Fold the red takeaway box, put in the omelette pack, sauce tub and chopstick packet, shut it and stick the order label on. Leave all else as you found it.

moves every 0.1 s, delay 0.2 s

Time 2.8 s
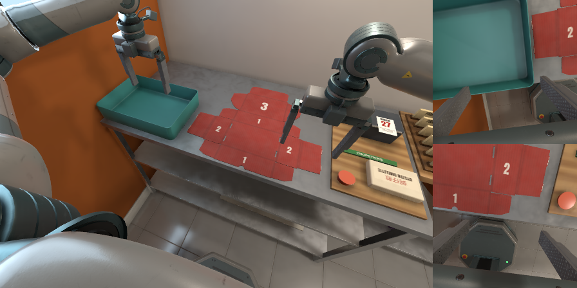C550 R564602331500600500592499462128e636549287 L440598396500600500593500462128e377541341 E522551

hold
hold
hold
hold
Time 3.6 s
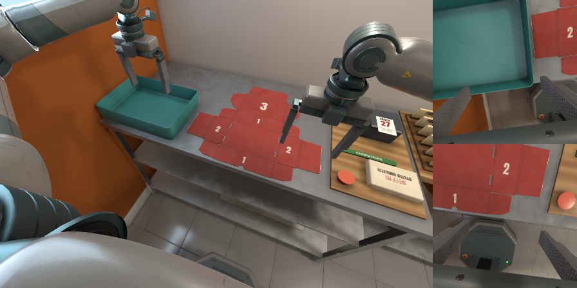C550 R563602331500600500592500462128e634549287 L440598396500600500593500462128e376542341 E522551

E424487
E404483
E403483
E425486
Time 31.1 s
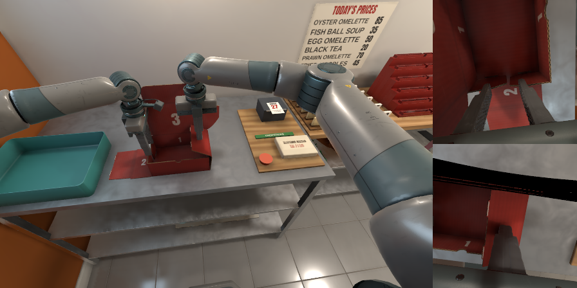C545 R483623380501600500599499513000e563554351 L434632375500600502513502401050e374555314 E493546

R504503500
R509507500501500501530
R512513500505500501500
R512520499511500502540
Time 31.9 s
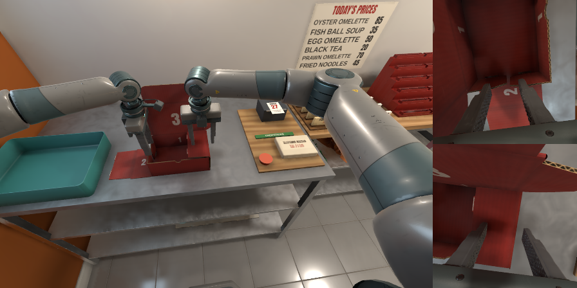C545 R486630380498599514599500513064e569557350 L433632375500600502513502401050e374555314 E493546

R501533494521499503500
R502529495518499502494 L500511495
R504522497512500501500
R504515498506500501494
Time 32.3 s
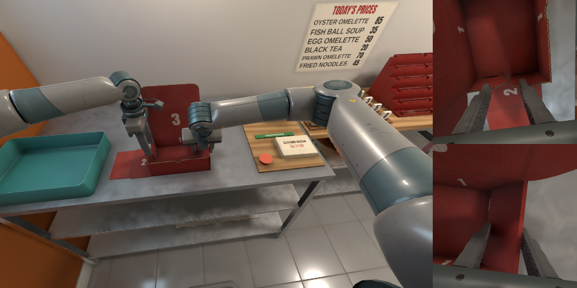C545 R486641378495592540599500513047e572563349 L434632375500600502513502401051e374555314 E493546

R507506500
R510502501500500500481
R511499501
R507497501500500500490 L501509495
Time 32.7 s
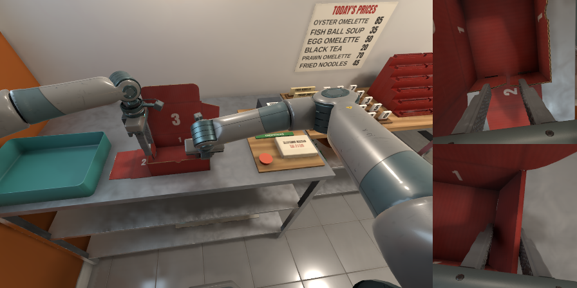C545 R488646378494588547599500513029e574568348 L434632375500600502513502401051e374555314 E493546

R506497501500500500485 L501500494
L501489492498499500500
R501497500500500500500 L504479492497492499500
L508471494497485497460
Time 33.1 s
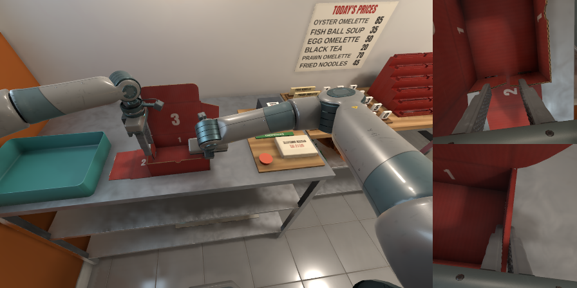C545 R490646378494588547599500513009e577568347 L434632374500600501513501401050e374555313 E493546

L517473495497479496460e506488506
L524480496497477496460
L530488498497476496485
L533494498496476496500
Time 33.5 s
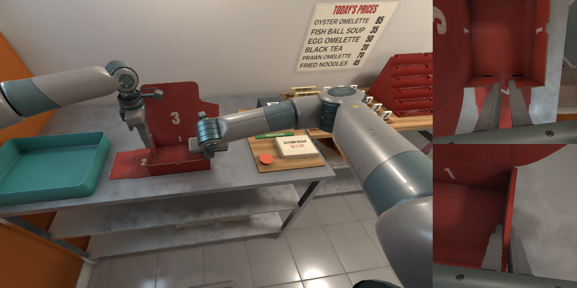C545 R491645378494588547599500513009e577567347 L437624372503600498530497405009e374552313 E493546

L533497499496476496500
L534498498497477495500
L533498498497477496500
L534498499497477496500e515502510
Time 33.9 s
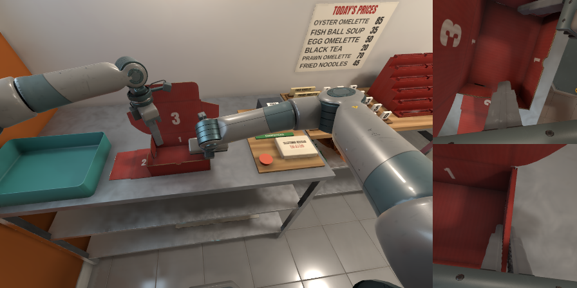C545 R490646378494588546599500513009e577567347 L448622372509600495556491417000e379551317 E493546

L534499501497477496500e518502511
L534500503497476495500e518503511
L533502506497476495500
L531503509497476495500
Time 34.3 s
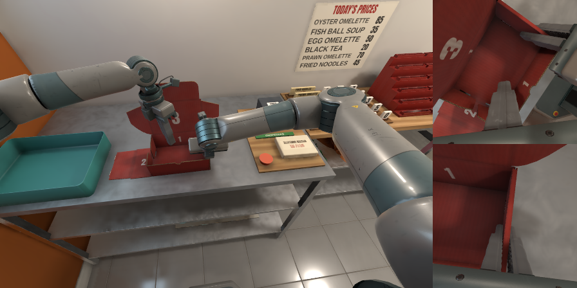C545 R490645378494588546599500513009e577567347 L459621372515599495576486436000e384551320 E493546

L530504511497477496500
L530505513498477496500
L530505514498477496500
L529505514498476495500
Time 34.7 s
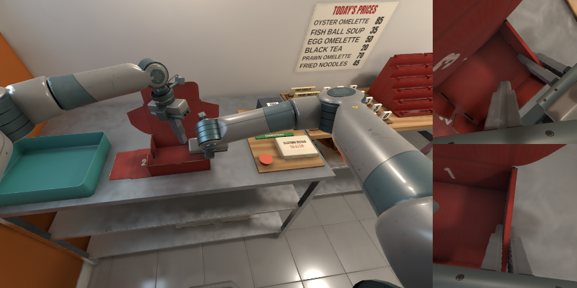C545 R490646378494588547599500513009e577567347 L470623375521598496590479461000e389553323 E493546

L529505514497476495500
L529506514497476496500e520507508
L528509514497477496500e522507509
R500499499 L525512513498478496500
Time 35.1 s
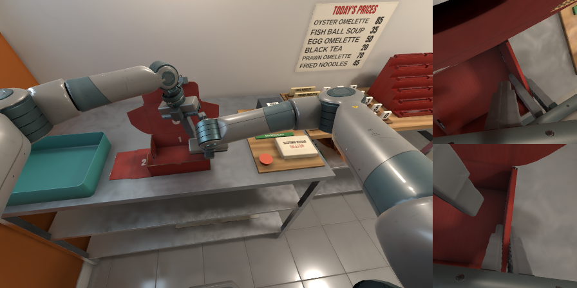C545 R490646378494588547599500513009e577567347 L480625380527596500596473488000e395556326 E493546

L518514508499484497500
L509517503
R500501499 L502518500
R499501499 L500520499
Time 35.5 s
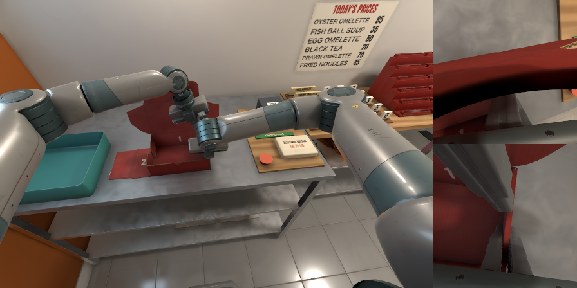C545 R490645377494588546599500513009e577567347 L488629384530595503595470512000e401558328 E493546

R499504499 L499526499
R499505499 L500530499
R499506499 L500531499
R499507499
